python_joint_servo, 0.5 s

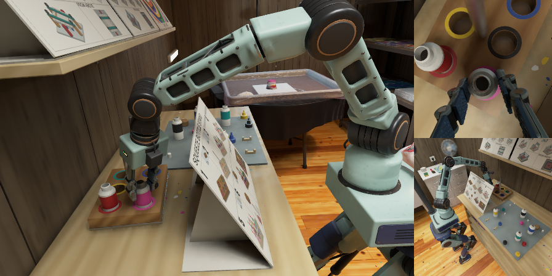R joints -39 39 -41 85 8 50 49, 640 37 941, 26 -28 -92, -72 -70 2, 43. Torso joints 277. Base. Camera 432 651 1342, 4 -92 -40, -100 -1 -7
arm.servo_j([-0.685, 0.688, -0.721, 1.480, 0.145, 0.881, 0.855])
arm.gripper.move(0.043)
torso.move(0.277)
base.move(0.000, 0.000, 0.000)

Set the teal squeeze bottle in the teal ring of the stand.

arm.servo_j([-0.681, 0.689, -0.718, 1.477, 0.147, 0.887, 0.852])
arm.gripper.move(0.053)
